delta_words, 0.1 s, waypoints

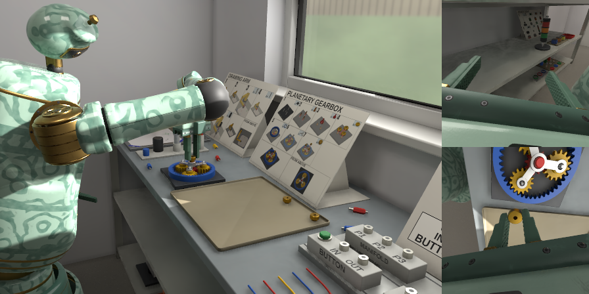R -83 410 1202, -1 100 0, 72 1 69, 23. L -479 669 1342, 95 7 -32, -32 25 -91, 110. Base. Camera 1276, 0 30 95, 100 -1 0

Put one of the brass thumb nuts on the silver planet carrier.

R left 6 down 1 away 25 tipaway 1 ccw 44 close 22 L right 0 tipaway 0 B500500500
